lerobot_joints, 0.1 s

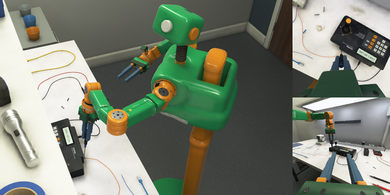R joints 29 78 -64 128 2 22 -122, 316 -40 187, 32 94 -10, 94 -33 -9, 35. L joints 107 70 -105 117 -97 95 -59, 335 307 135, 7 24 -97, 97 -25 1, 12. Torso joints 780. Camera -226 1249 1353, 23 -70 -68, -94 -35 4
{"right_j1.pos": 29.1, "right_j2.pos": 77.7, "right_j3.pos": -63.6, "right_j4.pos": 127.9, "right_j5.pos": 2.4, "right_j6.pos": 22.2, "right_j7.pos": -121.9, "right_grip.pos": 44, "left_j1.pos": 107.3, "left_j2.pos": 70.4, "left_j3.pos": -105.4, "left_j4.pos": 116.6, "left_j5.pos": -97.1, "left_j6.pos": 95.2, "left_j7.pos": -59.2, "left_grip.pos": 15, "t1.pos": 780.4}

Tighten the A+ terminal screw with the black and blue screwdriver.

{"right_j1.pos": 29.2, "right_j2.pos": 77.6, "right_j3.pos": -63.6, "right_j4.pos": 127.9, "right_j5.pos": 2.3, "right_j6.pos": 22.2, "right_j7.pos": -121.7, "right_grip.pos": 44, "left_j1.pos": 106.2, "left_j2.pos": 71.1, "left_j3.pos": -104.2, "left_j4.pos": 117.3, "left_j5.pos": -97.2, "left_j6.pos": 95.5, "left_j7.pos": -40.6, "left_grip.pos": 0, "t1.pos": 780.2}
